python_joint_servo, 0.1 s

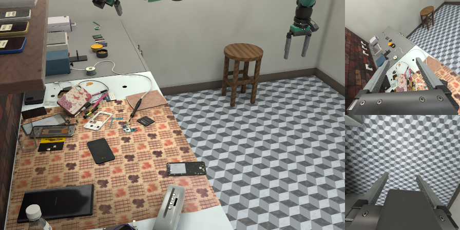R joints 25 19 36 0 -55 -25, 274 -327 931, 0 0 -100, 0 -100 0, 80. L joints 74 16 86 -125 97 -107, 286 487 1207, 78 -22 -58, -50 -79 -37, 76. Torso joints 617. Base. Camera -993 631 1562, 81 -24 -54, -29 -96 0
right.servo_j([0.436, 0.327, 0.632, 0.001, -0.960, -0.436])
right.gripper.move(0.080)
left.servo_j([1.298, 0.286, 1.495, -2.179, 1.695, -1.867])
left.gripper.move(0.076)
torso.move(0.617)
base.move(0.000, 0.000, 0.000)

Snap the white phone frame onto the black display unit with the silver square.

right.servo_j([0.435, 0.326, 0.634, 0.000, -0.960, -0.435])
left.servo_j([1.317, 0.366, 1.658, -2.395, 1.853, -1.832])
